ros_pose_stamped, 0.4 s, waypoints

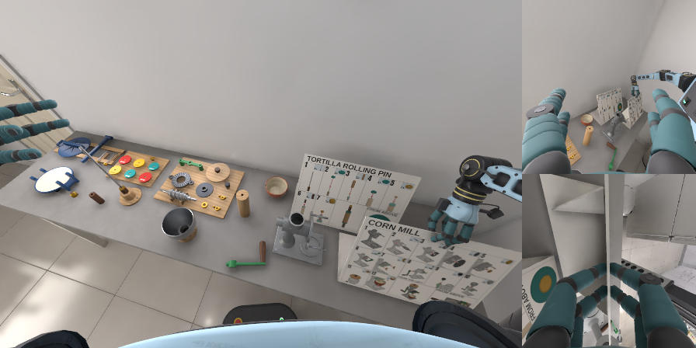R 292 -548 1037, -47 16 -87, -82 29 50, 0, tips 19 -7 130, 19 5 130, -19 6 130, -19 -7 131. L 412 346 1399, 34 -94 -7, -90 -34 26, 112, tips 19 66 131, 19 -66 131, -19 -66 131, -19 66 131. Base. Camera 128 -6 1610, 61 -4 -79, -7 -100 0
right_pose: {position: {x: 0.2917, y: -0.5477, z: 1.0366}, orientation: {x: 0.558, y: -0.789, z: -0.209, w: 0.151}}
right_gripper: {position: 0.0000}
right_thumb: {thumb_x: 0.0186, thumb_y: -0.0074, thumb_z: 0.1298}
right_index: {index_x: 0.0186, index_y: 0.0054, index_z: 0.1301}
right_middle: {middle_x: -0.0186, middle_y: 0.0057, middle_z: 0.1301}
right_ring: {ring_x: -0.0186, ring_y: -0.0071, ring_z: 0.1306}
left_pose: {position: {x: 0.4120, y: 0.3461, z: 1.3991}, orientation: {x: 0.648, y: -0.339, z: 0.502, w: 0.461}}
left_gripper: {position: 0.1117}
left_thumb: {thumb_x: 0.0185, thumb_y: 0.0661, thumb_z: 0.1310}
left_index: {index_x: 0.0186, index_y: -0.0662, index_z: 0.1310}
left_middle: {middle_x: -0.0186, middle_y: -0.0662, middle_z: 0.1310}
left_ring: {ring_x: -0.0186, ring_y: 0.0662, ring_z: 0.1310}
base: {forward: 0.0000, left: 0.0000, turn_left: 0.000}

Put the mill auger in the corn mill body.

right_pose: {position: {x: 0.2415, y: -0.5907, z: 1.0473}, orientation: {x: 0.719, y: -0.645, z: -0.175, w: 0.193}}
right_thumb: {thumb_x: 0.0186, thumb_y: 0.0111, thumb_z: 0.1196}
right_index: {index_x: 0.0186, index_y: -0.0217, index_z: 0.1109}
right_middle: {middle_x: -0.0186, middle_y: -0.0212, middle_z: 0.1110}
right_ring: {ring_x: -0.0186, ring_y: 0.0216, ring_z: 0.1119}
left_pose: {position: {x: 0.4119, y: 0.3465, z: 1.3991}, orientation: {x: 0.648, y: -0.339, z: 0.502, w: 0.461}}
base: {forward: 0.0000, left: -0.0002, turn_left: 0.000}
